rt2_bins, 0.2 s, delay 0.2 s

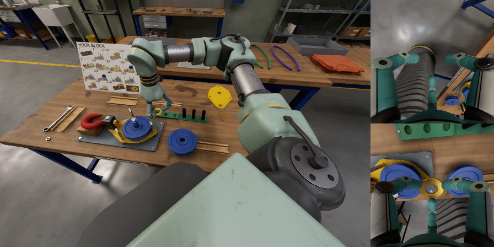R 480 -185 966, -1 0 -100, -98 -18 1, 42, tips 0 -31 133, 25 14 133, -24 14 133. L 415 410 1055, 0 0 -100, 100 9 0, 57, tips 0 36 138, 32 -18 138, -32 -18 138. Base. Head -37 50. Camera 87 -45 1361, 51 -39 -77, -60 -80 0

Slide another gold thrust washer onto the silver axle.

0 140 151 125 128 127 147 205 128 128 128 128 128 128 128 128 128 128 128 128 128 128 128 153 128 128 128 128 128 128 128 128 128 128 128 128 128 128
